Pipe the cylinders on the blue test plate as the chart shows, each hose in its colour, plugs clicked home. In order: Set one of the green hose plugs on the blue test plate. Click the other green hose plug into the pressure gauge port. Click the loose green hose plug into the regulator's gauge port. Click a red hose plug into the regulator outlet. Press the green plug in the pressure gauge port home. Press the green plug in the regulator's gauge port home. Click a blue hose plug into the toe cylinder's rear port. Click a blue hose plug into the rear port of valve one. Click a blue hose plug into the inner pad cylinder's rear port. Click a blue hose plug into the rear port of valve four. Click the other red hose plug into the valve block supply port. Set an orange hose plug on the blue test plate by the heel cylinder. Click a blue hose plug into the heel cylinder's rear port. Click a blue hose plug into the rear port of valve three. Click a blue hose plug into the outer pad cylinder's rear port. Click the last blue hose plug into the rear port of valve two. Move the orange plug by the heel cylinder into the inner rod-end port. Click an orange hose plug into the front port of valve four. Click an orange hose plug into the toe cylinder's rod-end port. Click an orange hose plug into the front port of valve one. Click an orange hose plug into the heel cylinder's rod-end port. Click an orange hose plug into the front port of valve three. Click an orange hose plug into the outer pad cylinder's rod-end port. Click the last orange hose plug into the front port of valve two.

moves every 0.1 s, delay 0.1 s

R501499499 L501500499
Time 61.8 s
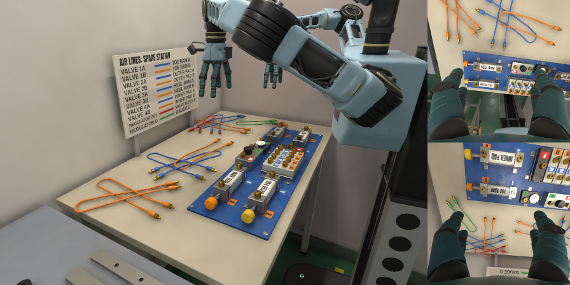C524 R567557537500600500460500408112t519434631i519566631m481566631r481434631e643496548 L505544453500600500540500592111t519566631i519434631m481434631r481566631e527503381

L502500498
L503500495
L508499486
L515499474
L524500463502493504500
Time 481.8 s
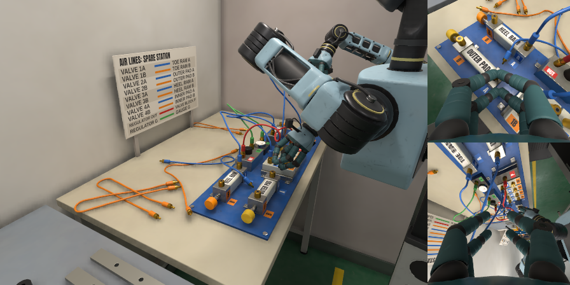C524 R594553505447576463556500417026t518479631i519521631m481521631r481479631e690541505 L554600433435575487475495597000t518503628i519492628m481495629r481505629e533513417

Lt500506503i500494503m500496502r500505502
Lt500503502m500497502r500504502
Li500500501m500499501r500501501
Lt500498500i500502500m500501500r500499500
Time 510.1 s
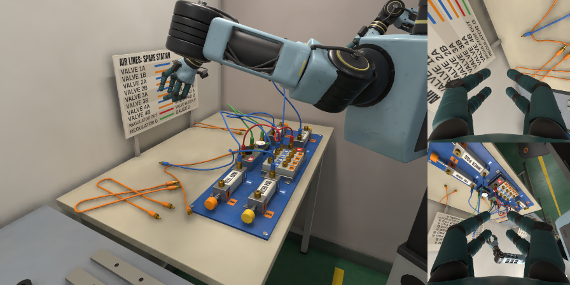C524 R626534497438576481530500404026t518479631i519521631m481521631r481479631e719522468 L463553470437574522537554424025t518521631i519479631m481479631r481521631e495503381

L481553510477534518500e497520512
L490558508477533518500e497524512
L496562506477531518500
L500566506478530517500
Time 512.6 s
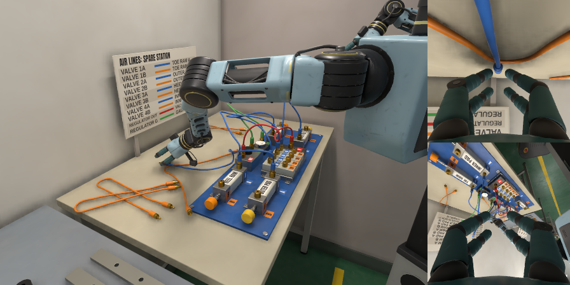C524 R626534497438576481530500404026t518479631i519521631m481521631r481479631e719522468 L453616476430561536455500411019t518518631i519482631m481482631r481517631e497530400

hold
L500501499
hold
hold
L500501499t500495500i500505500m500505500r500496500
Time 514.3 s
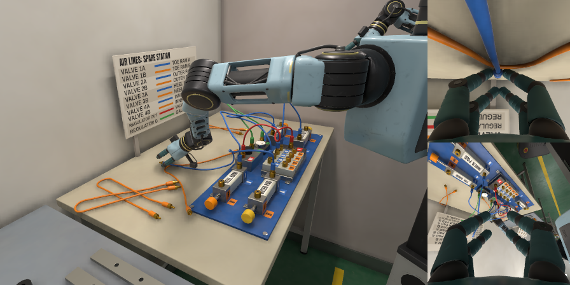C524 R626534497438576481530500404026t518479631i519521631m481521631r481479631e718522468 L453618476430561536455501411013t519513631i519483631m481494632r481508631e498532401

L501449489496480490500t500472483i500540471m500539467r500462468
L503436483495468483500t500477486i500535477m500534473r500466474
L506433479495460476500t500475485i500539473m500537469r500464470
L507436475497455472500t500472483i500542468m500540464r500461465
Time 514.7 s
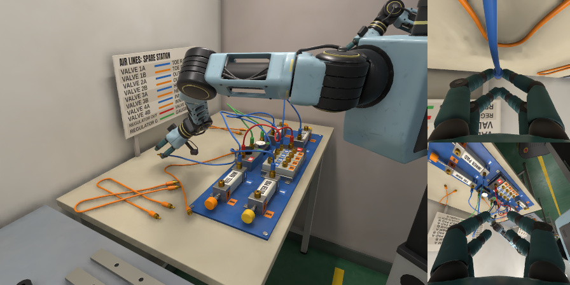C524 R626534497438576481530500404026t518479631i519521631m481521631r481479631e719522468 L453605473430568522471501404008t519511629i519487630m481496630r481506630e496523398

L508439473500452469500t500471481i500543465m500541461r500459462
L509442472504450470500
L510444471508448471500
L512445470511447475500t500472482
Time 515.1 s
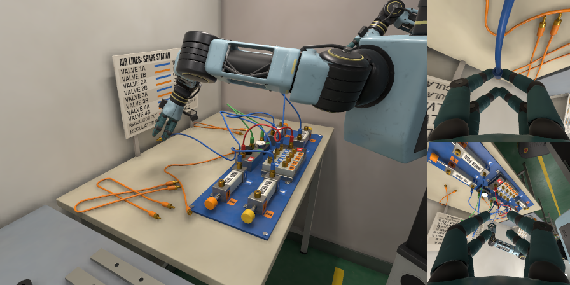C524 R626534497438576481530500404026t518479631i519521631m481521631r481479631e718522468 L455585464453588490524502403007t519510629i519487630m481496630r481505630e497516397

L515446468513445479500
L520446468513444485500
L528448469511442490500e495482466
L539453471507442494500
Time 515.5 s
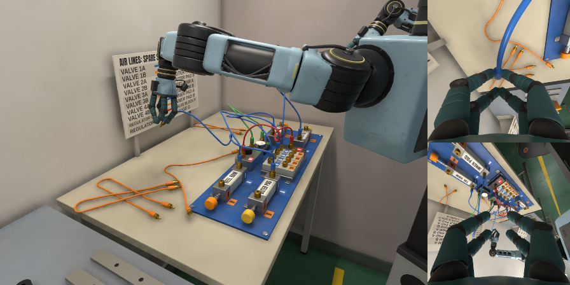C524 R626534497438576481530500404026t518479631i519521631m481521631r481479631e719522468 L460568455485598485576502435007t519510629i519487630m481496630r481505630e495511390

L550459473503441497500
L560469477500441498500
L567478480499441498500
L573487484499442498500
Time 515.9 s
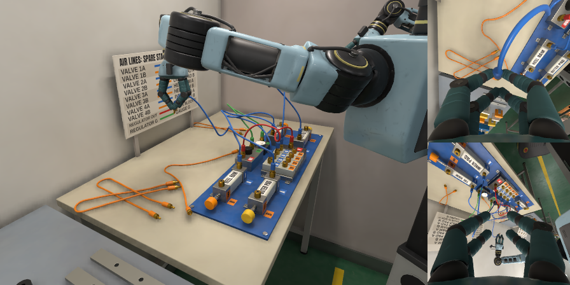C524 R626534497438576481530500405026t518479631i519521631m481521631r481479631e719522468 L475554446498599488600501495007t518510629i519487630m481496630r481505630e494507379

L577494487500442499500
L581497490502444500500e501496484
L585500493504447502500
L591501496508457507500
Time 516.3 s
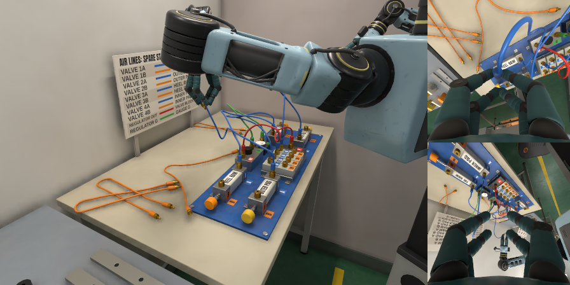C524 R626534497438576481530500405026t518479631i519521631m481521631r481479631e718522468 L500551442505599490583501556007t518510629i519487630m481496630r481505630e493507372

L596502500511468512500
L601503504513481516500e515465536
L603504508515491519500e529452558
L604506511515497522500e549442577
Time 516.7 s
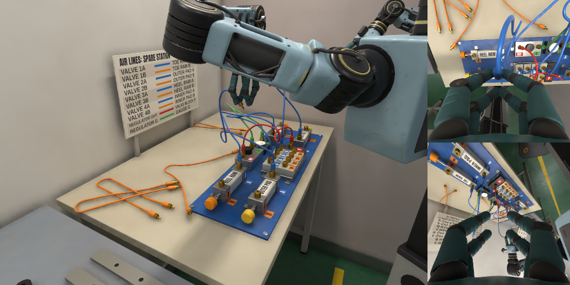C524 R626534497439576481530500405026t518479631i519521631m481521631r481479631e718522468 L530552443494600502553501585007t518510629i519487630m481496630r481505630e496500375

L601509514516499523500e572442588
L591523516516500523500
L576541517515501522500
L551567513514501520500
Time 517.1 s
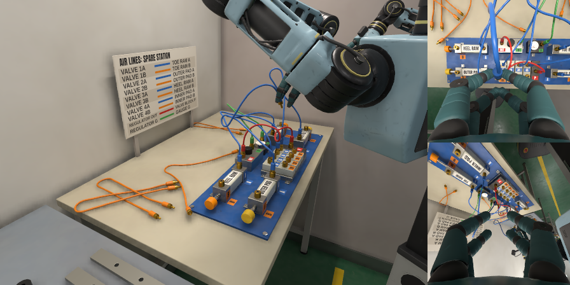C524 R626534497439576481530500405026t518479631i519521631m481521631r481479631e718522468 L562554448467593518550501587007t519510629i519487630m481496630r481505630e516481402

L526587510512501517500
L498594513509501511500
L477587518e533539536
L464562522
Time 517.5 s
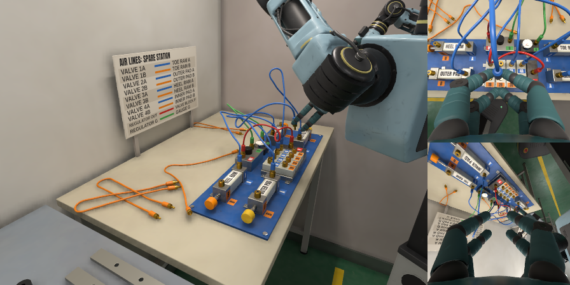C524 R627534497438576481530500404026t518479631i519521631m481521631r481479631e718522468 L573579454448580529550502587007t519510629i519487630m481496630r481505630e544485426

L460535522502502500500
L468514517
L479505510
hold
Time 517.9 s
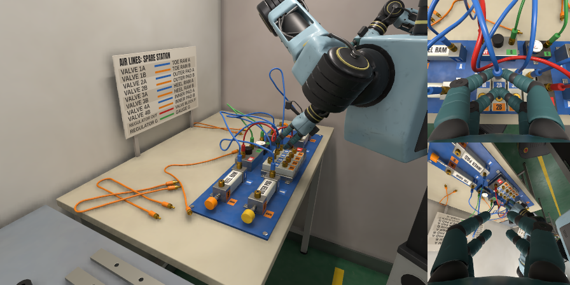C524 R626534497438576481530500404026t518479631i519521631m481521631r481479631e718522468 L562595461447579531551501586007t519510629i519487630m481496630r481505630e544492430

Lt500476485i500539472m500536469r500464470
Lt500481490i500532481m500530478r500470479
Lt500486494i500524487m500523485r500477486
Lt500487495i500523489m500521487r500479488
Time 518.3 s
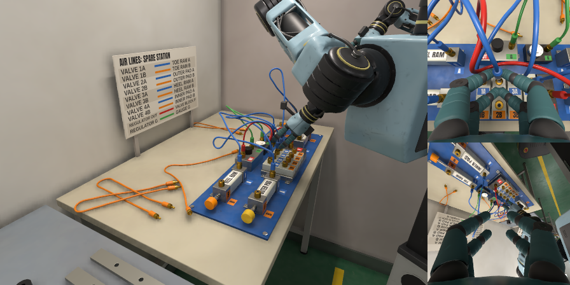C524 R627534497438576481530500404026t518479631i519521631m481521631r481479631e718522468 L559595463447579531551500586007t519510629i519486630m481496630r481506630e543492430

L499499499
hold
hold
hold
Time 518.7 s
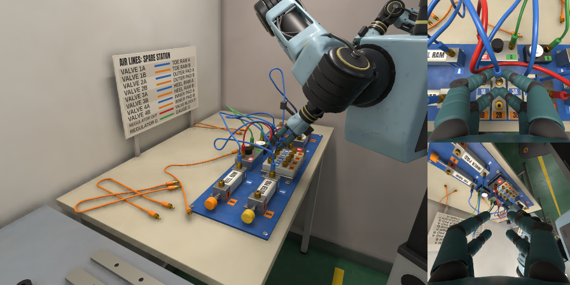C524 R626534497438576481530500404026t518479631i519521631m481521631r481479631e718522468 L559595463447579532551500586008t519511630i519486630m481496630r481506630e543492430

hold
hold
hold
hold
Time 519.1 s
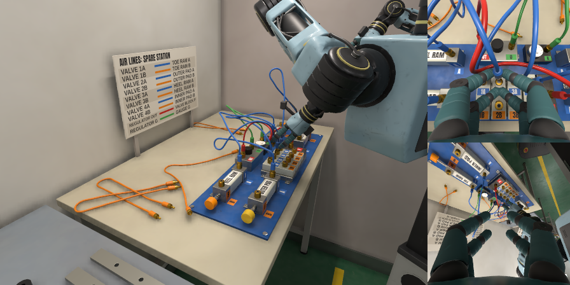C524 R627534497438576481530500404026t518479631i519521631m481521631r481479631e718522468 L559595463447579532551500586008t519511630i519486630m481496630r481506630e543492430

L500502498500500501500
L501506498500500502500
L503510498501500504500
L504514498501500505500e511519512
L505513498501500505500e507521511
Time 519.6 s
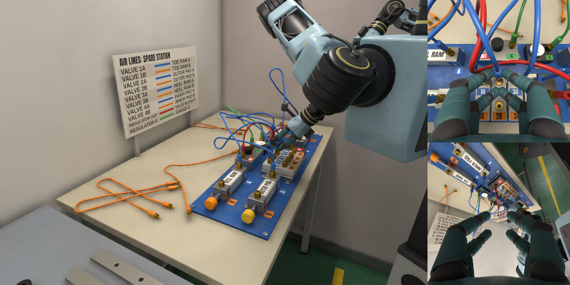C524 R626534497438576481530500404026t518479631i519521631m481521631r481479631e718522468 L560597463445577532551501586008t519511630i519486631m481496630r481506630e545494431

L504511498e502520509
L502507498e499517506
L500505498500500501500e494513504
L500504498e492512503
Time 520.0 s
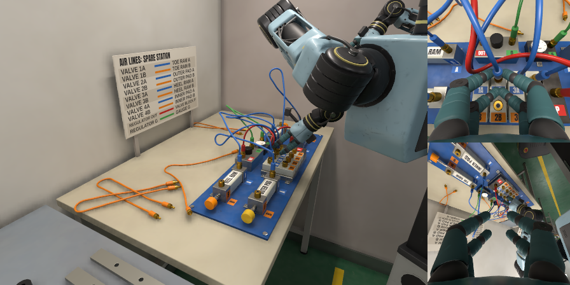C524 R626534497438576481530500404026t518479631i519521631m481521631r481479631e718522468 L561601462442575532551503586009t519511630i519486631m481496630r481506630e546500434

L500505498e491512502
L500505498e492513502
L500505499e493512502
L499504499e494508501
